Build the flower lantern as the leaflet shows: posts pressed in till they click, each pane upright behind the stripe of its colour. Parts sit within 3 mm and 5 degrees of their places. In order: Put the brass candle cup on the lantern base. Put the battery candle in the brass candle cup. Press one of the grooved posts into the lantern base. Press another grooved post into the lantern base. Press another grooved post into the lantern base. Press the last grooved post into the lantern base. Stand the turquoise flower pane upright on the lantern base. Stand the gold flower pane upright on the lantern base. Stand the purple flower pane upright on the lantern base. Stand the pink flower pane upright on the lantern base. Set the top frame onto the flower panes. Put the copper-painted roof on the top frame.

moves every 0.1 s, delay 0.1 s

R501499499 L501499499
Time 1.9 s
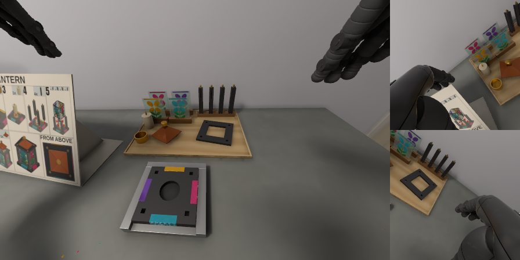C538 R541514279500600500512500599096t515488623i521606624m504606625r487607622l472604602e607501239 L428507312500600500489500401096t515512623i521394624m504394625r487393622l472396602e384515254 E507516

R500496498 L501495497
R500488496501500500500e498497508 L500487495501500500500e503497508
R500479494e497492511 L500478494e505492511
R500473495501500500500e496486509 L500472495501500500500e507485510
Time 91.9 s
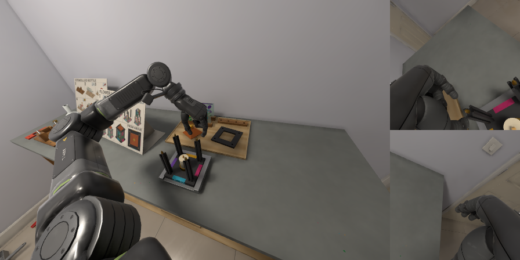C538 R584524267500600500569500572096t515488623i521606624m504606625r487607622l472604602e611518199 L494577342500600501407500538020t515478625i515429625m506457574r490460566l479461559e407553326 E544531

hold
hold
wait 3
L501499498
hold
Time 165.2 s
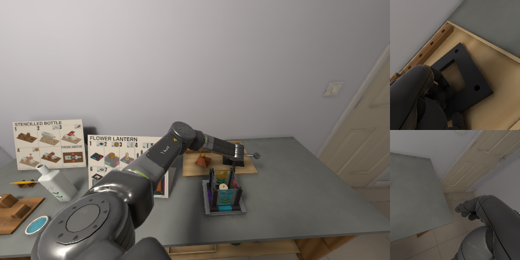C532 R596528279500600500569500572096t515488623i521606624m504606625r487607622l472604602e617526210 L557658392500600500482500402013t517474606i517434607m506456568r490460561l479460555e485572347 E544531

hold
Lm500500497r500499497l500499498
hold
Ll501502501
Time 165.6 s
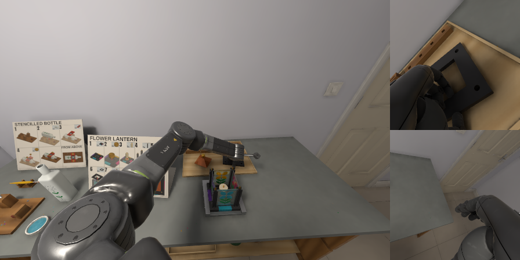C532 R596528279500600500569500572096t515488623i521606624m504606625r487607622l472604602e617526210 L557658392500600500482500402013t517474606i517434607m506456565r490459558l479460552e485572347 E544531

Ll501502502
Lm500500499
Ll501501501
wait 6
L499499499
L499498499
L499491499
L499481499
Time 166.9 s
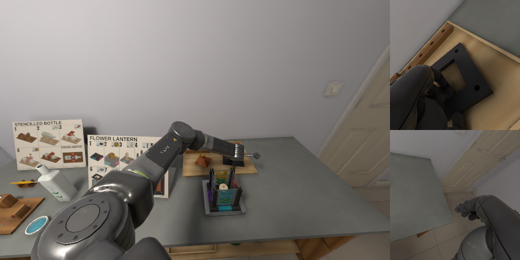C532 R596528279500600500569500572096t515488623i521606624m504606625r487607622l472604602e617526209 L557658392500600500482500402013t517474607i517434608m506456563r490459557l479462554e485572347 E544531

L500466499500499499500
L500454497501498499500
L501444491501497500500e491470504
L500440484501496500500e492467503
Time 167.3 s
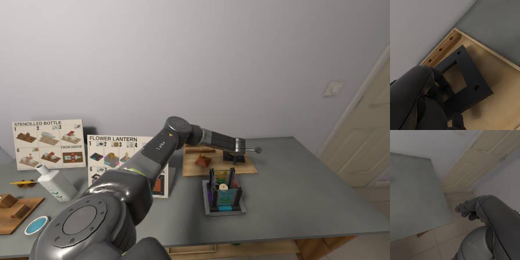C533 R596528279500600500569500572096t515488623i521606624m504606625r487607622l472604602e616526209 L557649391500600500483500401013t517473607i517434609m506456563r490459557l479462554e481566348 E544531

L500442474501496500500e492469502
L498449464502496500500e493471500
L494455456502497500500
L490460452501497500500
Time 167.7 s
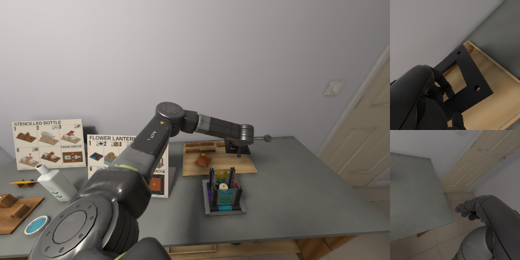C533 R596528279500600500569500572096t515488623i521606624m504606625r487607622l472604602e616525209 L556626383501600501488501401013t517473607i517434609m506456563r490459557l479462554e477552349 E544531

L484469448501496501500
Re500501500 L479474447501496501500e492485499
L475481446501496500500e491488499
L472486446501496500500e496490498
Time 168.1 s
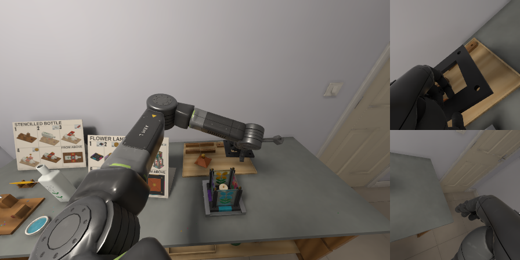C532 R596528279500600500569500572096t515488623i521606624m504606625r487607622l472604602e617526209 L550611361500600503494503400013t517473607i517434609m506456563r490459557l479462554e473545349 E544531

L470491446501496501500e498492499
L471495447501496501500e504495499
L472503450501496501500e510498499
L476508457e515491496
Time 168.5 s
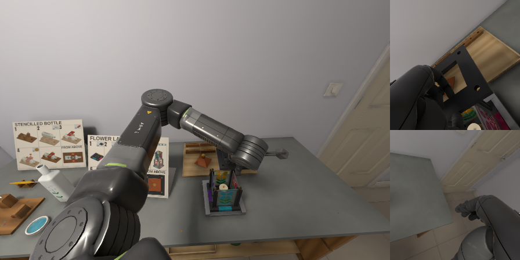C532 R596528279500600500569500572096t515488623i521606624m504606625r487607622l472604602e617526209 L540607342500600505499505400013t517473607i517434609m506456563r490459557l479462554e471542349 E544531

L483514471500498500500e516493495
L491516484500498501500
L497510494
hold
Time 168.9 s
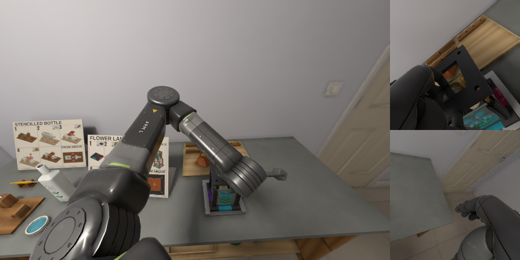C532 R596528279500600500569500572096t515488623i521606624m504606625r487607622l472604602e617526210 L532612327500600506503506400013t517473607i517434609m506456563r490459557l479462554e477541348 E544531

L499499499
hold
hold
hold
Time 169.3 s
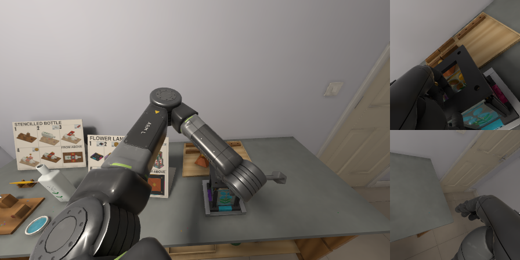C532 R596528279500600500569500572096t515488623i521606624m504606625r487607622l472604602e617526210 L531613327499600505503505400013t517473607i517434609m506456563r490459557l479462554e477541348 E544531

hold
L500501499501500500500
L499503499502499500500
L499503498
L499503498
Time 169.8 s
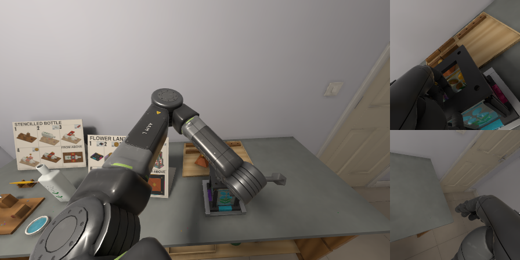C532 R596528279500600500569500572096t515488623i521606624m504606625r487607622l472604602e617526210 L531615327499600506504506400013t517473607i517434609m506456563r490459557l479462554e478542348 E544531

L499503498502500501500
L499504499
L499503499
L499504499
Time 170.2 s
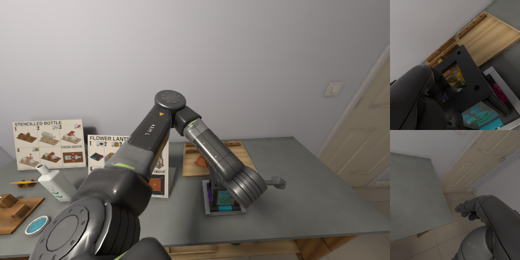C532 R596528279500600500569500572096t515488623i521606624m504606625r487607622l472604602e617526210 L531617326498600508504508400013t517473607i517434609m506456563r490459557l479462554e480543347 E544531

L499504499
L500504499
L500503499
L500503499
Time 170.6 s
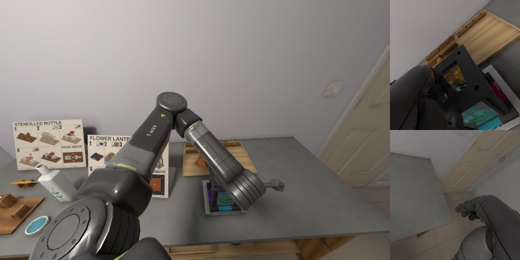C532 R596528279500600500569500572096t515488623i521606624m504606625r487607622l472604602e617526210 L531619326498600508504508400013t517473607i517434609m506456563r490459557l479462554e481545348 E544531

L499503500
L499503500
hold
L500499499
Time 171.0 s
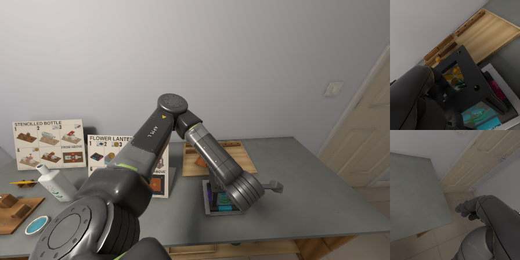C532 R596528279500600500569500572096t515488623i521606624m504606625r487607622l472604602e617526210 L531621326498600508504508400013t517473607i517434609m506456563r490459557l479462554e481546348 E544531

L500499499
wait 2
L500500499t501493498i502508497l500500501
Lt500501500i500501500l500500501
Li500499500l501500500
L499499499500500500500t500502500i500498500l501500500
L499499499t500503500i500498499
Lt500503500i500497499
Lt499507500i499492499m500500504r500501502l500500501
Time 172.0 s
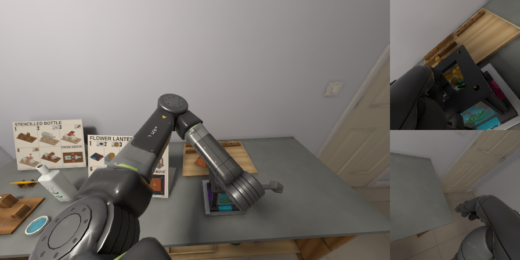C532 R596528279500600500569500572096t515488623i521606624m504606625r487607622l472604602e617526210 L531621326498600508504508400017t516476606i517431608m506456563r490459557l479462554e481546348 E544531

Lt500505500i499493500m500500506r500501506l500499503
Li499496500m500500506l500500502
Lm500500506l500500502
Lm500500505r500500502
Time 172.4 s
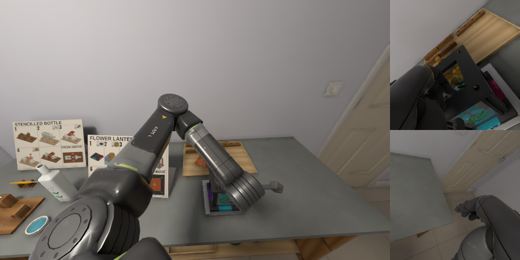C532 R596528279500600500569500572096t515488623i521606624m504606625r487607622l472604602e617526210 L531621326498600508504508400026t516481606i516424608m506457569r491460562l479462557e481547348 E544531

Lr500500502l500500501
L499498499m500500502l500499501
L499497499r499500502
L500492499l500499501
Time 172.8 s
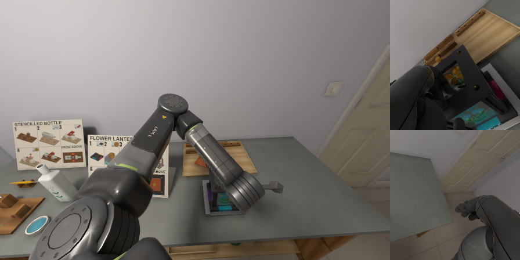C532 R596528279500600500569500572096t515488623i521606624m504606625r487607622l472604602e617526210 L531621326498600508504508400026t516481606i516424608m506457574r491460564l479462558e481547348 E544531

L500485499
L499476501499500499500r500500501l500500501e491484498
L497466504498500499500e483476497
L495463511496500499500e473469495
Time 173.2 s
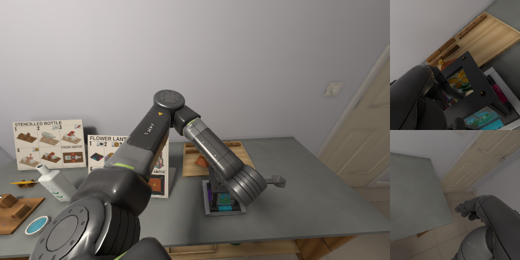C532 R596529279500600500569500572096t515488623i521606624m504606625r487607622l472604602e617526210 L531614327499600507504507400026t516481606i516424608m506457574r490460566l478461559e479543348 E544531

L492467521496500499500e461475497
L491476526496500499500
L492487525497500500500
L495496517498500500500
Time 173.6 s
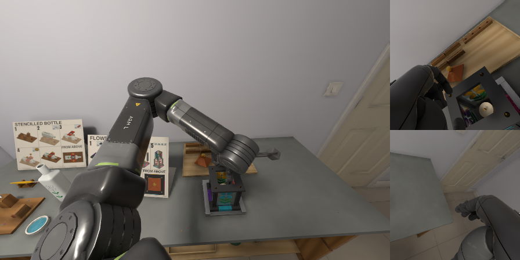C532 R596528279500600500569500572096t515488623i521606624m504606625r487607622l472604602e617526210 L529603334500600502504502400026t516481606i516424608m506457574r490460566l478461559e465534347 E544531

L498499507
hold
hold
hold
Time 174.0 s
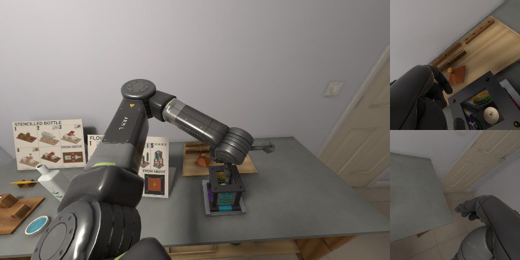C532 R596528279500600500569500572096t515488623i521606624m504606625r487607622l472604602e617526210 L528602338500600500504500400026t516481606i516424608m506457574r490460566l478461559e460535347 E544531

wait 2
Lt500501501i500499502m500500501
Lt501505509i500493510m500499512
Lt503515516i501482516m499487534
Lt499524515i505475513m499456547
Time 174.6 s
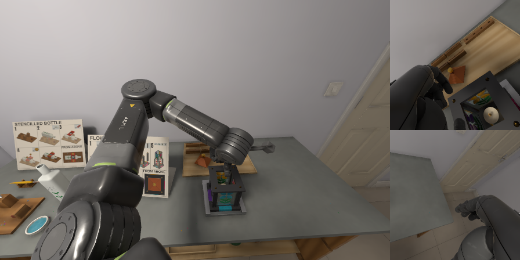C532 R596528279500600500569500572096t515488623i521606624m504606625r487607622l472604602e617526210 L528602338500600500504500400028t517483609i516422612m506457577r490460566l478461559e460535347 E544531

Lt499524508i506482506m500442537
Lt498515501i504493501m501452516
Lt499506499i504496499m501475501
Lt499503499m501491499
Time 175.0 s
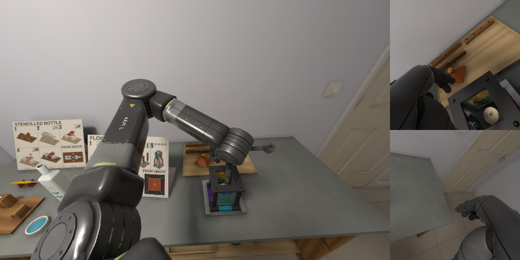C532 R596528279500600500569500572096t515488623i521606624m504606625r487607622l472604602e617526210 L528602338500600500504500400094t517509624i521397625m505403626r490460566l478461559e460535347 E544531

hold
hold
hold
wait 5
L497496507t499490501i500509501m500505500
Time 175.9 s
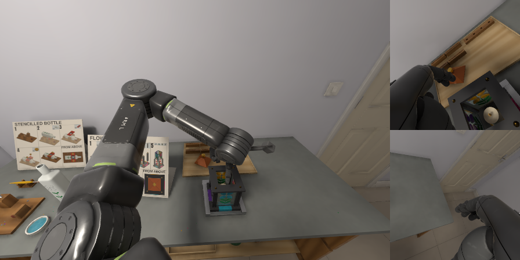C532 R596528279500600500569500572096t515488623i521606624m504606625r487607622l472604602e617526210 L528602338500600500504500400096t516512623i524394624m506394625r490460566l478461559e460535347 E544531

L495495516t499484501i500515501m500510500
L490501531t500484501i500515501m500512500
L486510544t500486500i500513500m500512500e469514500
L483518553t500486500i500513500m500512500e467516499
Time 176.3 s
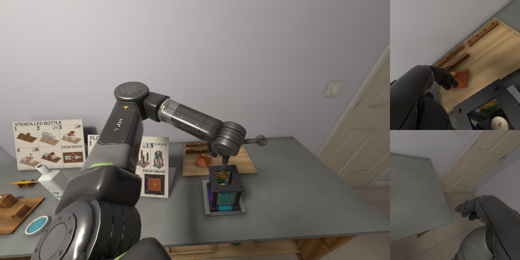C532 R596528279500600500569500572096t515488623i521606624m504606625r487607622l472604602e617526210 L525602348500600500504500400074t515496624i524410625m506405625r490460566l478461559e454536347 E544531

L483521556t500486500i500512500m500512500e472516498
L483524556t500494500i500511500m500512500e476516498
L484525555501501500500t500497500i500505500m500512500
R500499498 L485526552t500498500i500504500m500505500
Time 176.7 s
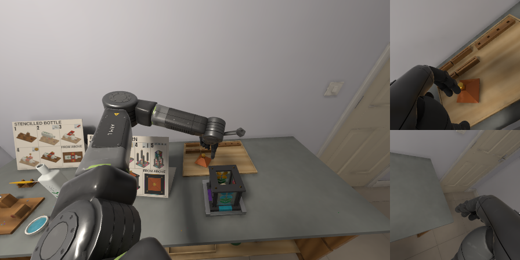C533 R596528279500600500569500572096t515488623i521606624m504606625r487607622l472604602e617526209 L519610368500600500504500400048t515483624i524423625m506418625r490460566l478461559e443543346 E544531

L485527550m500505500
L487528544501500499500t500497500
Re500499500 L489529537t500495500i500503500m500504500r500500499e501517502
L493527524t500499500i500500501m500501500r500499500
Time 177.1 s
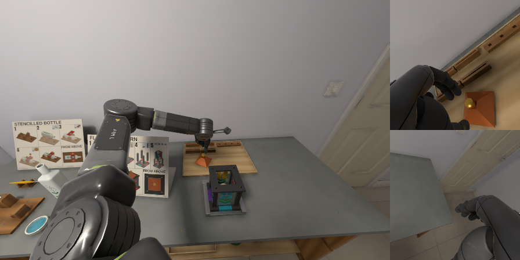C533 R596528279500600500569500572096t515488623i521606624m504606625r487607622l472604602e617526209 L513622389500600500504500400040t515481624i524427625m506426625r490460566l478461559e440549346 E544531

L497522512t500495500i500502500m500502500
L500512503t500501500i500499500m500499500r500500501
L501503500
hold
